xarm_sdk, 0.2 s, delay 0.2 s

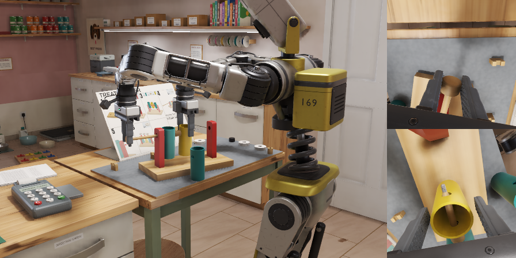R 419 16 1011, 0 0 -100, -91 42 0, 66. L 515 222 1011, 1 0 -100, 91 -41 1, 27. Base. Camera -492 1272 1390, 56 -80 -23, -82 -57 -1
right.set_servo_cartesian([419.1, 15.6, 1010.9, 179.9, -0.2, -114.8])
right.set_gripper_position(511)
left.set_servo_cartesian([515.0, 221.7, 1011.4, 179.6, -0.2, 65.5])
left.set_gripper_position(206)
base.move(0.0, 0.0, 0.0)

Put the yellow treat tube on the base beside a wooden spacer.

right.set_servo_cartesian([419.2, 15.4, 1013.9, 179.9, -0.2, -114.8])
left.set_servo_cartesian([515.0, 221.7, 1011.3, 179.6, -0.1, 65.5])
left.set_gripper_position(0)
